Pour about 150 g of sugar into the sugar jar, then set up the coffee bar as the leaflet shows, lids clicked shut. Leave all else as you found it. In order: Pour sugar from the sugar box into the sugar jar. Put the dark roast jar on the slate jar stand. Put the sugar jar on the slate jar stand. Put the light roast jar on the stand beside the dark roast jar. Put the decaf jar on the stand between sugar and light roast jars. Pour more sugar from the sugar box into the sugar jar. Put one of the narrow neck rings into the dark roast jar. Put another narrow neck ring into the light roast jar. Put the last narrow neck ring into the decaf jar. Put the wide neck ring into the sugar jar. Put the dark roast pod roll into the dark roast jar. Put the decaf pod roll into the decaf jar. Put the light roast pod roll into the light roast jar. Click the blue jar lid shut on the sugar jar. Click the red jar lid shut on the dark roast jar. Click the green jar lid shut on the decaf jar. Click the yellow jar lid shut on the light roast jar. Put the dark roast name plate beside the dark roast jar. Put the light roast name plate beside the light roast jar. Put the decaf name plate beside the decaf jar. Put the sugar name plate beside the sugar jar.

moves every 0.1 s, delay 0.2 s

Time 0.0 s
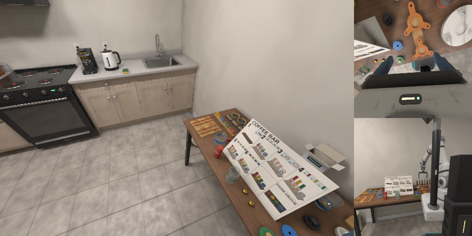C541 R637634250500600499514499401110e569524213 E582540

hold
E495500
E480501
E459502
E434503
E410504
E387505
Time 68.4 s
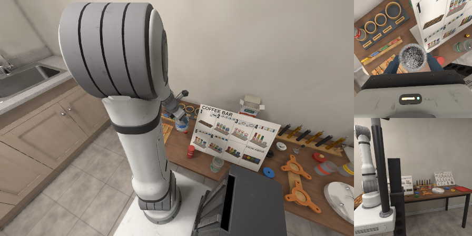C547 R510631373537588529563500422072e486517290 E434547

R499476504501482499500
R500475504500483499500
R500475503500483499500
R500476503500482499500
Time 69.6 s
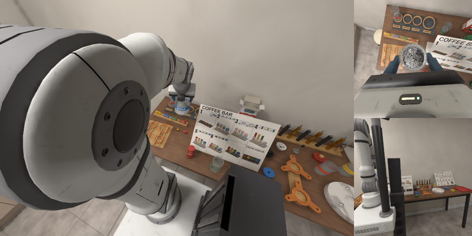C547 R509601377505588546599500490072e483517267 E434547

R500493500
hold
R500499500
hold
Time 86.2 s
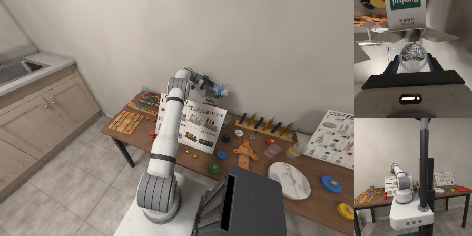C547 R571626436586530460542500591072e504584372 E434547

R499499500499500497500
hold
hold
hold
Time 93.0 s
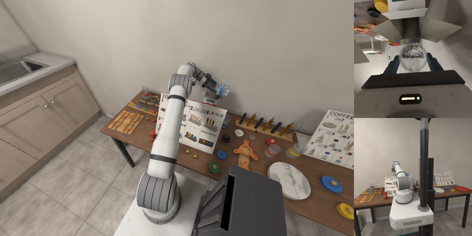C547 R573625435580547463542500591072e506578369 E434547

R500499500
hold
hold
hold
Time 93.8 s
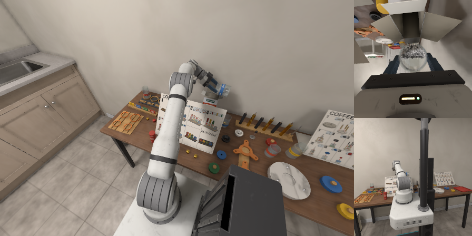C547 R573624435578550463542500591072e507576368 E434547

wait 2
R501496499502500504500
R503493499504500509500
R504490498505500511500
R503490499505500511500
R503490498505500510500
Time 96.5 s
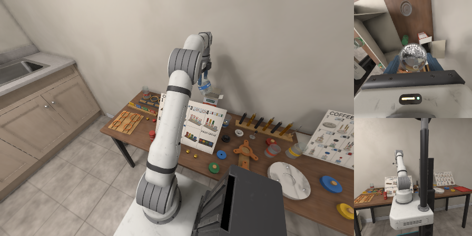C547 R540610432509600496557499582072e508546347 E434547

R460529523508507509500
R463532525508507509500
R466533526509507509500
R466533527509507509500
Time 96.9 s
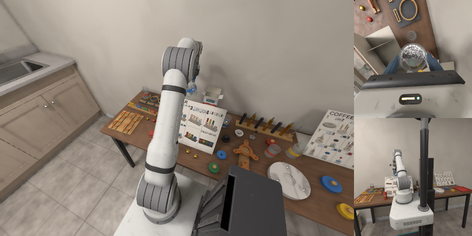C547 R522621440494600508566498575072e504545347 E434547

R466533527509507508500
R467533527509507508500
R467533526508507509500
R468533526508507508500
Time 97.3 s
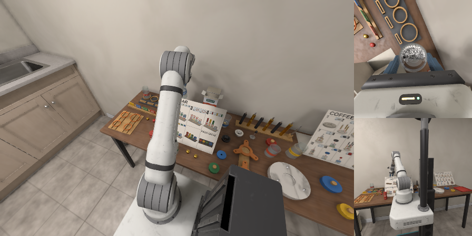C547 R507635452483596522573497568072e501550352 E434547

R470535525508506507500
R477536519507505506500
R486534512505504504500
R493527506502502502500
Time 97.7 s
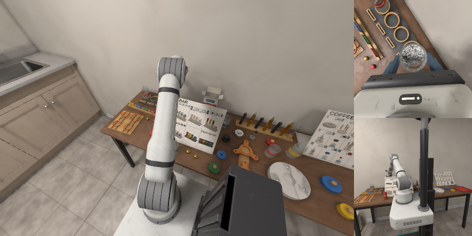C547 R495648462476591533579499561072e498557359 E434547

R497520502501500501500
R500511500
hold
hold
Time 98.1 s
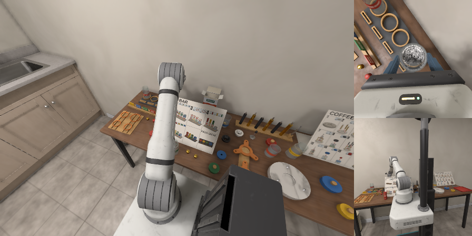C547 R491661465473589538581500559072e497563363 E434547

hold
hold
hold
hold
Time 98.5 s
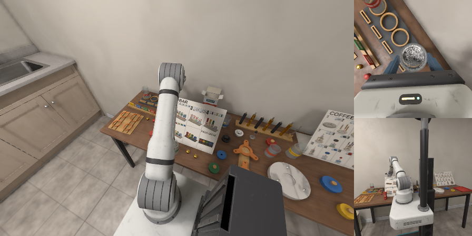C547 R491661465473589538581500559072e497564363 E434547

hold
hold
R500499500501500501500
hold
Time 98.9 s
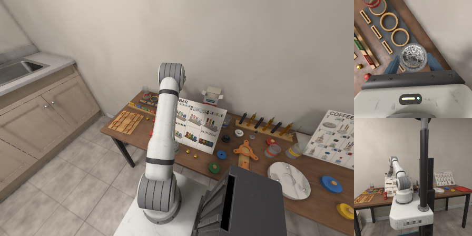C547 R491661465473589538581500559072e497564363 E434547

R500500500
R498503501
R496507502
R497509501
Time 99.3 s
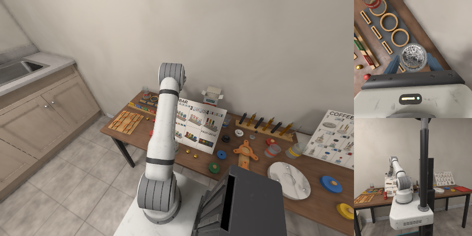C547 R491662466472588538581500559072e497564363 E434547

R499508500
R500507499
R500506500
R500503500
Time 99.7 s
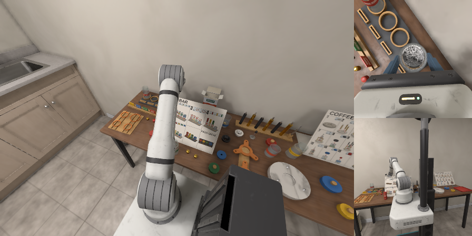C547 R490666466472588538581500559072e496566365 E434547

R500501500500500500500
hold
hold
R500502500500500500512
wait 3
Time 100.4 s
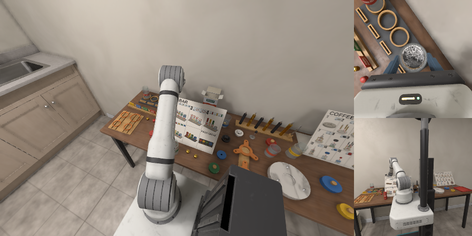C547 R490667466472588538581500559072e496567366 E434547

hold
hold
hold
hold
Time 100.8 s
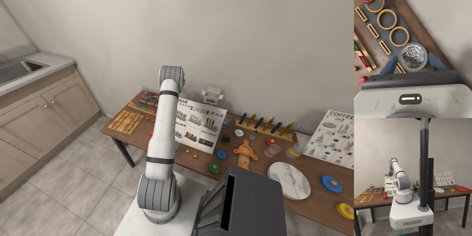C547 R490668466472588538581500559084e496567366 E434547

hold
hold
hold
R500487500
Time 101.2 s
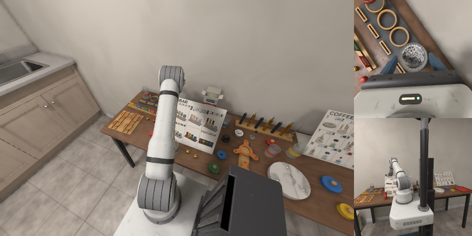C547 R490667466472588538581500559084e496567366 E434547

R500472500
R500457500
R500449500
R501444500
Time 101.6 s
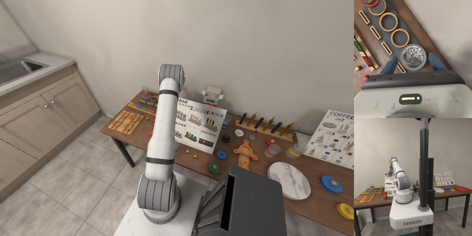C547 R490662466472588538581500559084e496564364 E434547

R503444498500501500500
R511447494500504500500
R521453488500506500484
R534466481500510500500
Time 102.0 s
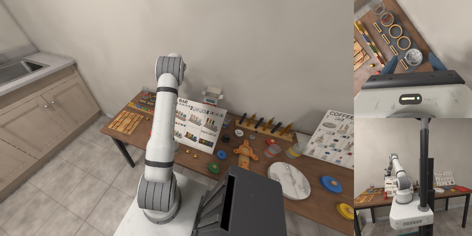C547 R490639466473588538581500558084e496555357 E434547

R543479475500513500500
R548493472500514500500
R549501471500515500500
R549506471499515500500
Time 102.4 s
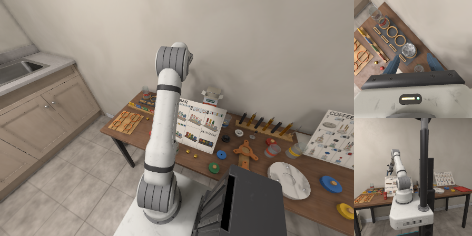C547 R504624458479588542589500546069e499544347 E434547

R549506471499515500500
R550506471500515500500
R550506470500515500500
R549506470500515500500
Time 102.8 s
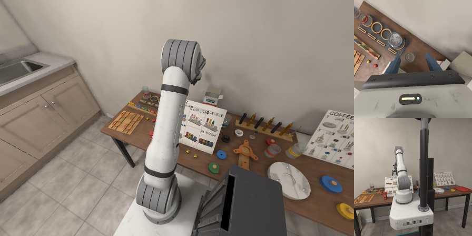C547 R522625447487588545596500528068e505537338 E434547

R549507470499515499500
R550506471499515499500
R550506470500515500500
R549506470500515500500
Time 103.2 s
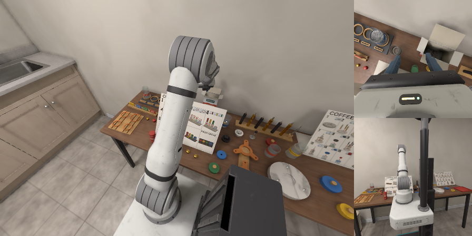C547 R546628433498588547600500503068e511534331 E434547

R549506470500515499500
R549506470499515499500
R549506470500516500500
R549507470500515500500
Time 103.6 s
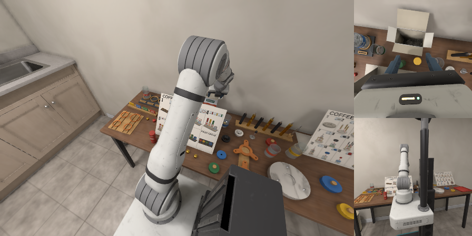C547 R568631420509588546598500481068e517533326 E434547

R549507469500515500500
R549506469499515500500
R549506469499515499500
R549506470500515499500
